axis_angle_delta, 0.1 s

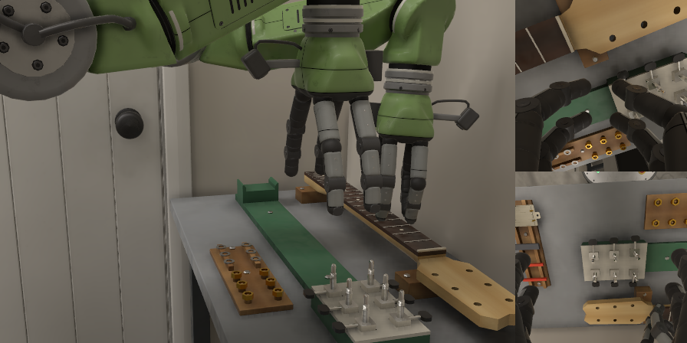R 372 -115 1055, 0 0 -100, 0 100 0, 126, tips 18 -74 147, 18 74 147, -18 74 147, -18 -74 147. L 506 -2 981, -9 -8 -99, -33 -94 10, 18, tips 19 17 147, 18 -17 146, -18 -17 147, -18 17 147. Base. Camera 159 -706 1222, 22 94 -24, 97 -23 0

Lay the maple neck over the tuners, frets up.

right position: -0.1 -0.1 0.0; rotation: 0.44 -0.90 0.03 0.1; thumb: 0.0 0.5 0.0; index: 0.0 -0.5 0.0; middle: 0.0 -0.5 0.0; ring: 0.0 0.5 0.0
left position: 0.0 0.4 0.1; rotation: 0.14 0.09 0.99 4.6; gripper: 2.3; thumb: 0.0 0.4 0.0; index: 0.0 -0.4 0.1; middle: 0.0 -0.5 0.0; ring: 0.0 0.4 0.0
